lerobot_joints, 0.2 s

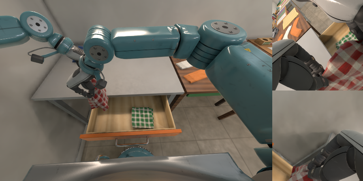R joints 104 -1 -89 93 91 -54 6, 375 178 983, 0 0 -100, 0 100 0, 0, tips 12 36 125, 21 45 124, 9 51 126. L joints 120 51 -112 99 131 -58 -55, 485 178 983, 0 0 -100, 0 100 0, 0, tips 16 -36 124, 21 -50 126, 6 -49 125. Torso joints 251. Base. Head -3 54. Camera 164 -4 1295, 58 -3 -81, -5 -100 0
{"right_j1.pos": 104.4, "right_j2.pos": -1.0, "right_j3.pos": -88.8, "right_j4.pos": 93.3, "right_j5.pos": 90.9, "right_j6.pos": -53.9, "right_j7.pos": 5.8, "right_grip.pos": 0, "right_thumb_x.pos": 12.4, "right_thumb_y.pos": 35.6, "right_thumb_z.pos": 125.0, "right_index_x.pos": 21.1, "right_index_y.pos": 45.3, "right_index_z.pos": 123.9, "right_middle_x.pos": 8.5, "right_middle_y.pos": 51.4, "right_middle_z.pos": 125.6, "left_j1.pos": 119.9, "left_j2.pos": 51.0, "left_j3.pos": -111.5, "left_j4.pos": 99.2, "left_j5.pos": 131.0, "left_j6.pos": -58.0, "left_j7.pos": -55.4, "left_grip.pos": 0, "left_thumb_x.pos": 15.7, "left_thumb_y.pos": -35.6, "left_thumb_z.pos": 124.4, "left_index_x.pos": 21.4, "left_index_y.pos": -50.2, "left_index_z.pos": 125.5, "left_middle_x.pos": 5.9, "left_middle_y.pos": -49.1, "left_middle_z.pos": 125.1, "t1.pos": 250.5, "forward.pos": 0.0, "left.pos": 0.0, "turn_left.pos": 0.0, "pan.pos": -2.9, "tilt.pos": 54.4}

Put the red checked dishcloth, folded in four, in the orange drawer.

{"right_j1.pos": 104.8, "right_j2.pos": -1.8, "right_j3.pos": -90.3, "right_j4.pos": 98.1, "right_j5.pos": 87.2, "right_j6.pos": -52.5, "right_j7.pos": 12.7, "right_grip.pos": 0, "right_thumb_x.pos": 19.9, "right_thumb_y.pos": 76.8, "right_thumb_z.pos": 103.7, "right_index_x.pos": 17.4, "right_index_y.pos": 22.5, "right_index_z.pos": 110.3, "right_middle_x.pos": 4.7, "right_middle_y.pos": 38.2, "right_middle_z.pos": 118.0, "left_j1.pos": 121.0, "left_j2.pos": 55.0, "left_j3.pos": -113.2, "left_j4.pos": 106.4, "left_j5.pos": 128.8, "left_j6.pos": -55.6, "left_j7.pos": -53.0, "left_grip.pos": 0, "left_thumb_x.pos": 20.5, "left_thumb_y.pos": -73.9, "left_thumb_z.pos": 104.2, "left_index_x.pos": 18.1, "left_index_y.pos": -24.4, "left_index_z.pos": 111.4, "left_middle_x.pos": 4.8, "left_middle_y.pos": -36.3, "left_middle_z.pos": 117.9, "t1.pos": 250.3, "forward.pos": -0.1, "left.pos": -0.2, "turn_left.pos": 0.0, "pan.pos": -2.9, "tilt.pos": 54.3}
